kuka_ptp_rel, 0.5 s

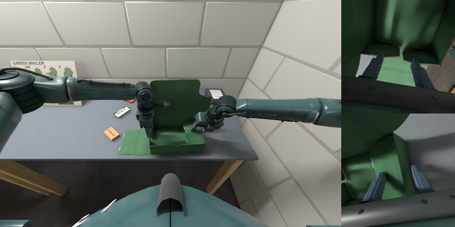R joints 90 47 -107 110 -106 54 -112, 478 -139 69, 29 25 -92, 5 -97 -25, 54. L joints 96 27 -109 95 94 -74 -24, 468 97 82, 1 1 -100, -100 1 -1, 56. Torso joints 371. Base. Head 0 42. Camera 111 0 506, 74 0 -67, 0 -100 0

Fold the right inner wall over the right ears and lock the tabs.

R: PTP_REL {A1 -3.70, A2 -6.38, A3 -5.03, A4 3.99, A5 -28.49, A6 9.21, A7 18.64}
R: GRIP(53.6)
L: PTP_REL {A1 0.02, A2 -0.01, A3 0.00, A4 0.06, A5 -0.02, A6 -0.01, A7 0.08}
L: GRIP(56.7)
